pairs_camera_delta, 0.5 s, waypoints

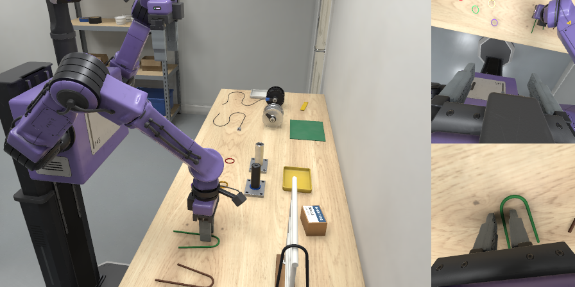R -23 235 966, 1 89 46, -19 46 -87, 24. L -122 -233 920, 1 89 46, -18 46 -87, 94. Camera 670, -1 -88 -47

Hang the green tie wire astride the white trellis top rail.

R: position x=+0 y=+2 z=+0 rotation rx=-0.1 ry=+0.0 rz=+0.0 grip=-24 | L: position x=+1 y=+0 z=+0
